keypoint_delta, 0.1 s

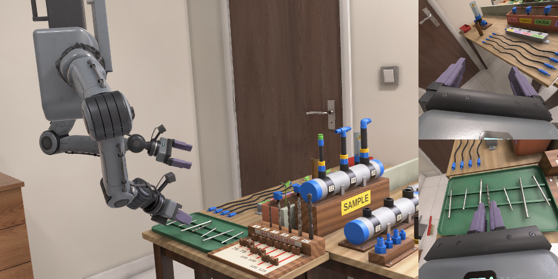R -107 453 1366, 57 59 57, 70 0 -71, 13. L -107 337 1776, 92 35 17, -3 50 -87, 94. Base. Camera 1294, -1 15 99, 100 7 0

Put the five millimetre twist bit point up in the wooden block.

R503502502 L500500500 B500500500
